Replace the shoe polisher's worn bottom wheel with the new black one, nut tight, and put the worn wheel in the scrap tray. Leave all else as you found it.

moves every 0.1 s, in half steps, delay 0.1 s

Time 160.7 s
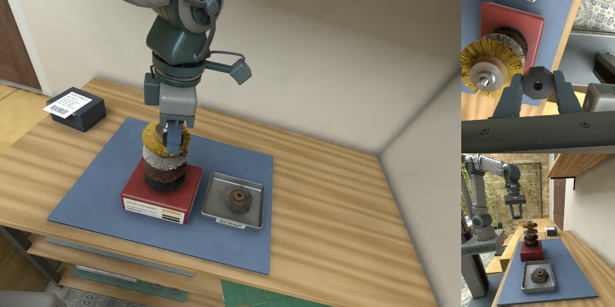C544 R489576330500600500523500403035e431495268

R465494564501472502500
R480504548501482502500
R494506525500490500500
R500506507
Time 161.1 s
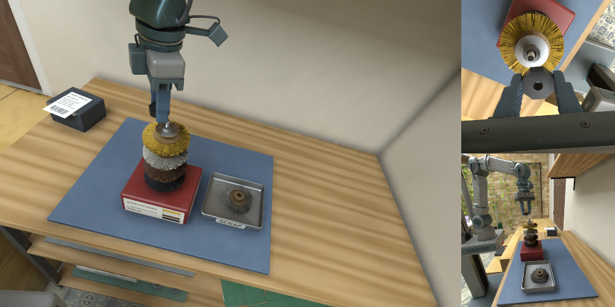C544 R481574344500600500543500410035e432496274

hold
hold
hold
hold
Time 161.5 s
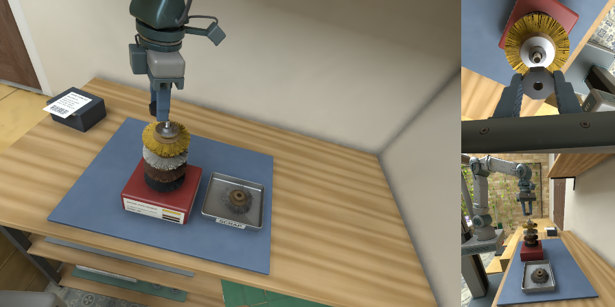C544 R481574345500600500544500410035e432497275

R514508508
R526514515
R522516512
R507514503e497504511
